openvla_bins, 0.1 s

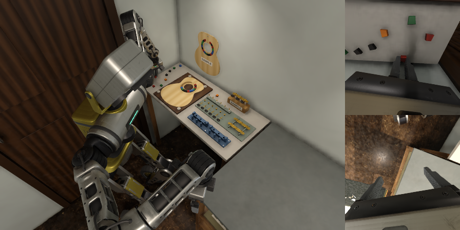R 93 267 723, 8 65 76, 31 -74 60, 110. L -123 -277 1465, 0 54 84, -88 41 -26, 13. Base. Camera 950, -8 -65 -76

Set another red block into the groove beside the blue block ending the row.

128 128 128 128 128 128 255 142 131 118 129 136 137 0 128 128 128
